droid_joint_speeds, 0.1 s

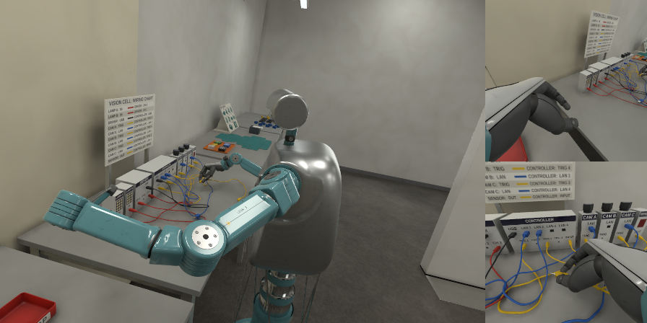R joints 4 39 17 104 60 -58 33, 504 -391 75, 29 61 -74, 91 -43 0, 0, tips 16 38 124, 17 58 125, 7 45 63. L joints 65 65 -39 66 118 -82 -11, 517 402 232, -23 -63 -74, -94 34 0, 12, tips 15 -28 125, 15 -66 125, 6 -43 74. Torso joints 296. Base. Camera 50 1013 694, 16 -94 -31, -97 -22 14

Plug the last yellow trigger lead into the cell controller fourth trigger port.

[0.54, -0.23, -0.27, -0.14, -0.92, -0.10, 0.84, 1.00, 0.000, 0.000, 0.000, 0.000, 0.000, 0.000, 0.000, 0.000, 0.000, 0.00, 0.00, 0.00, 0.00, 0.00, 0.00, 0.00, 0.88, 0.000, 0.000, 0.000, 0.000, 0.000, 0.000, 0.000, 0.000, 0.000, 0.000, 0.000, 0.000, 0.00]
